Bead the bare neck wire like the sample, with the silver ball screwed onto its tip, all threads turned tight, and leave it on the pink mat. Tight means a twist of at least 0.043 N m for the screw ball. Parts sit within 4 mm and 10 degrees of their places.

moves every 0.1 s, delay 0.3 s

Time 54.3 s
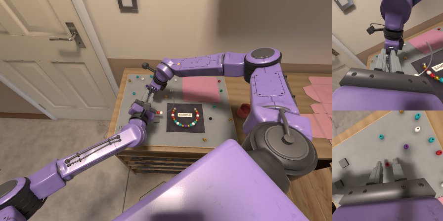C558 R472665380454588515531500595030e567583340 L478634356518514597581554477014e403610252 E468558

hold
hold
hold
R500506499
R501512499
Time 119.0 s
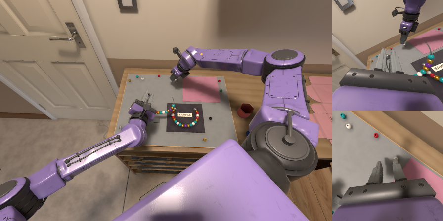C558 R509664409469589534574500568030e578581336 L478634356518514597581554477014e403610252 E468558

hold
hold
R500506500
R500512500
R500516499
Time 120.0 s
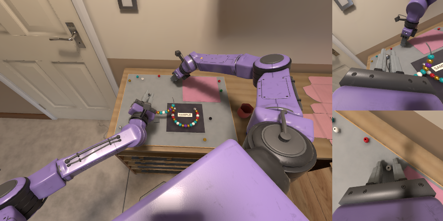C558 R509671414466587537573500568030e576584337 L478634356518514597581554477014e403610252 E468558

hold
R500500500500500500470
hold
hold
hold
R500498500
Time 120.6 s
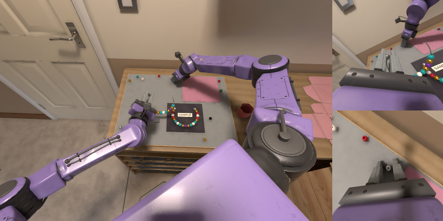C558 R509672414466587537573500568015e575584337 L478634356518514597581554477014e403610252 E468558

R500489500e506499497
R499477497
R497465484498500497500
R495457468495501493500
R492455452493501490500
R491457442491502488500
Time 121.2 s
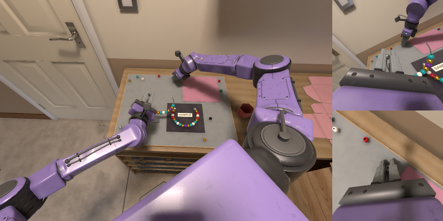C558 R509668413466587537573500568014e578583336 L478634356518514597581554477014e403610252 E468558

R490461437490502487500
R491463434489502486500
R490465433489502486500
R490466432489502486500
R490468431489502486500
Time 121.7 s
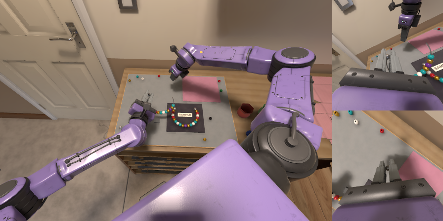C558 R506650393480594528574496567014e584574333 L478634356518514597581554477014e403610252 E468558

R490470433490501486500
R492476442491501488500
R494482455493501491500
R496490473495501494500
R498495486
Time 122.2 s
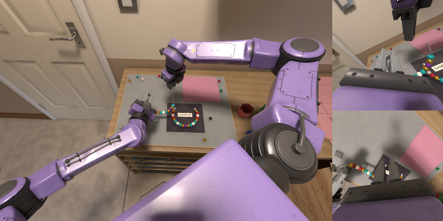C558 R502637366498599515575491566014e582568335 L478634356518514597581554477014e403610252 E468558

hold
hold
hold
R502505497
R503509494500500501500
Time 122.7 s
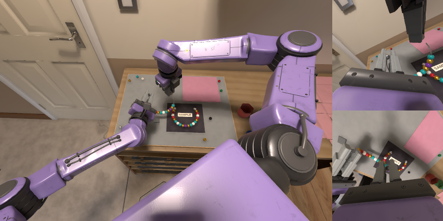C558 R501633357505599510575489565014e579566336 L478634356518514597581554477014e403610252 E468558

R505513493
R505513494500501502500
R505511495500501503500
R504509497501501504500
R503507497501501505500
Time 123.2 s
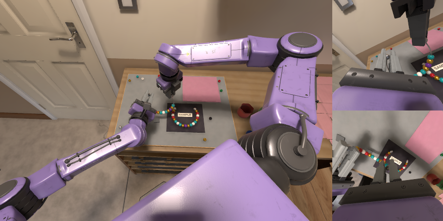C558 R502637355504599510575490565014e581567335 L478634356518514597581554477014e403610252 E468558

R502506498501502505500
R501503498500501504500
hold
R500500499500500501500
R500500500
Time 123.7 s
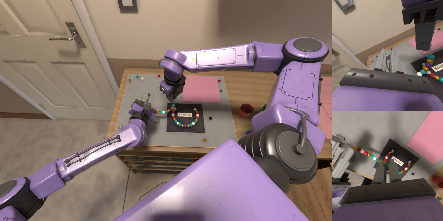C558 R503640354498599511577494564014e585569333 L478634356518514597581554477014e403610252 E468558

hold
hold
R500500500500500500516
hold
hold
hold
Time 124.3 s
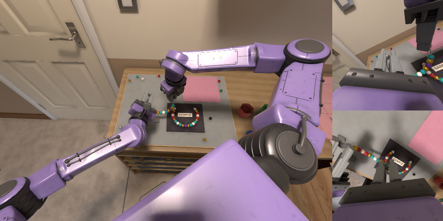C558 R503640354497599511577495564030e586569332 L478634356518514597581554477014e403610252 E468558

R498495501
R495487504
R486484514501500502500e490498506
R475489528504499504500e481500511
R465501541507499507500
R460512550509499509500
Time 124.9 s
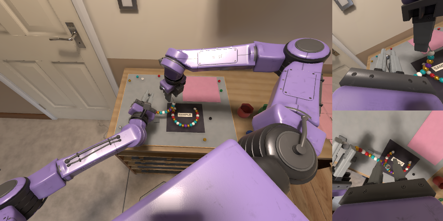C558 R502637355497599511577495564030e584569333 L478634356518514597581554477014e403610252 E468558

R457519554510498510500
R457522556510498511500
R457524556511498511500
R458525555511499511500
R458527554511498511500
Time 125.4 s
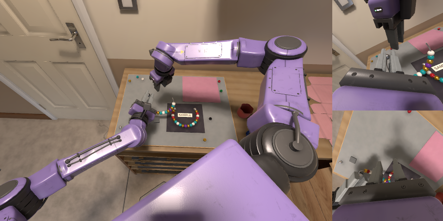C558 R486642374486597521576497565030e573572339 L478634356518514597581554477014e403611252 E468558

R459528553511498511500
R459530553511498511500e461529504
R459530553512498511500
R460531552512499511500
R460530552512499511500
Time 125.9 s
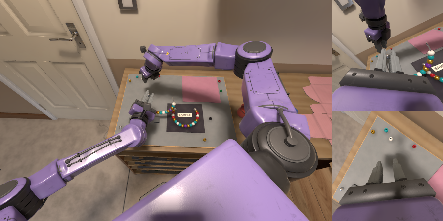C558 R469652397471590534575499566030e557580343 L478634356518514597581554477014e403611252 E468558

R465527546510499510500
R472522537508499508500
R482515525506499506500
hold
R497503506
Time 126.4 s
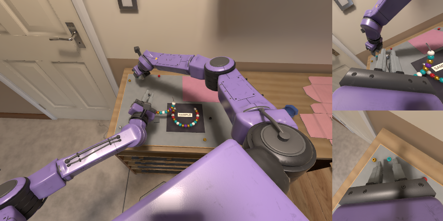C558 R453664417459580544573500568030e536592340 L478634356518514597581554477014e403610252 E468558

R499500502
R500500501501500500500
R500500500
hold
hold
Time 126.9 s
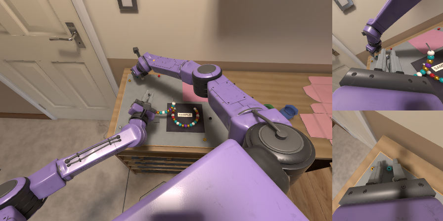C558 R451666420456577547573500568030e531595338 L478634356518514597581554477014e403610252 E468558

R500506500
R500512500
R500516500
R500514500
R500509500
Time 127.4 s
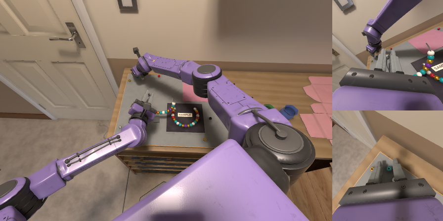C558 R451667420456577547573500568030e530596338 L478634356518514597581554477014e403610252 E468558

hold
hold
hold
R500500500500500500470
hold
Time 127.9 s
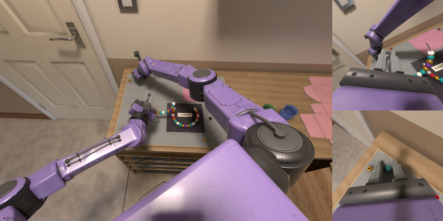C558 R451671420456577547573500568030e527598336 L478634356518514597581554477014e403610252 E468558

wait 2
R500498499
R500490500
R501479498
R509468488498500498500
R520462475497501495500
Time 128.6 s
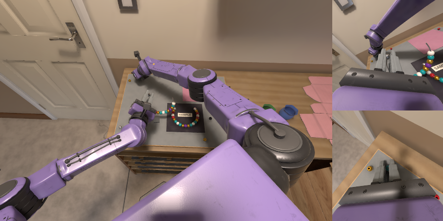C558 R451671420456577547573500568014e528598337 L478634356518514597581554477014e403610252 E468558

R531462460495501493500
R538466451493501491500e561467509
R542469447492501490500
R542471446492502490500
R542472446492502490500
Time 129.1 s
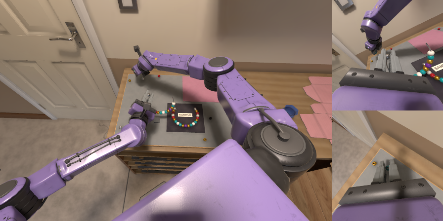C558 R457658412460580545574498568014e547586343 L478634356518514597581554477014e403610252 E468558

R542473445492502490500
R543474444492501489500
R543475444492501489500
R543477444492501489500
R543478444492501490500
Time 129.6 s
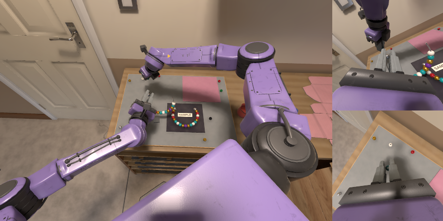C558 R474646390473588538575495566014e567575341 L478634356518514597581554477014e403610252 E468558

R543479444492501490500
R542480445492502490500
R536483454493501491500e526496485
R527487465495501493500e520500488
R516493479
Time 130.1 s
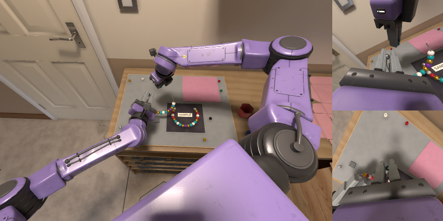C558 R492637368486595529575491566014e582569334 L478634356518514597581554477014e403610252 E468558

R507497490498500497500
R502499496
hold
hold
hold
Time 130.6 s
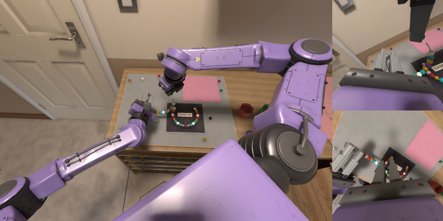C558 R501632356493597524575489565014e587568331 L478633356518514597581554477014e403610252 E468558

R501505498500500501500
R502511496
R504514495
R505514495500501502500
R504511497500501503500
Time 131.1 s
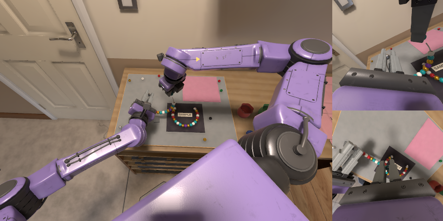C558 R501634356493597523575490566014e587569331 L478633356518514597581554477014e403610252 E468558

R504509497500502505500
R503507497500501505500
R503505498500502505500
R501503498500501504500
hold
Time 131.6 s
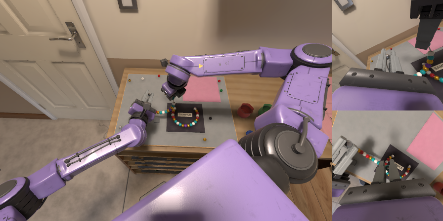C558 R503638354489597523576493564014e591571329 L478633356518514597581554477014e403610252 E468558

R500501499
hold
hold
hold
R500500500500500500516
hold
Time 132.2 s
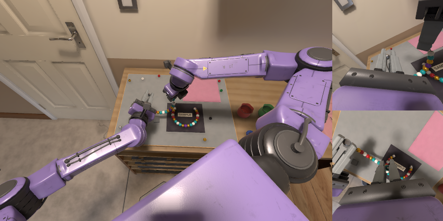C558 R503639354486596523577496564014e593571327 L478633356518514597581554477014e403610252 E468558

hold
hold
R498495501
R495487504
R501479507501498501500
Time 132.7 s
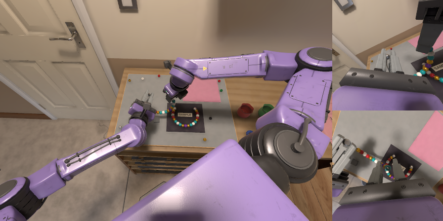C558 R503639354486596523577496564030e592571327 L478633356518514597581554477014e403610252 E468558

R517476509502493503500
R537477509502489505500
R554481508503486507500
R562486505503484508500
R564491501503483509500e545516421
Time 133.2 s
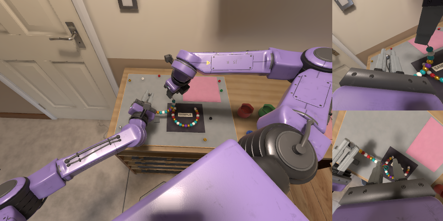C558 R507632356482595524573497568030e599571322 L478634356518514597581554477014e404610252 E468558

R560498495504481509500e535514420
R553507486504480509500e526511422
R542519475504480509500
R530530464504480509500
R518539457504480509500
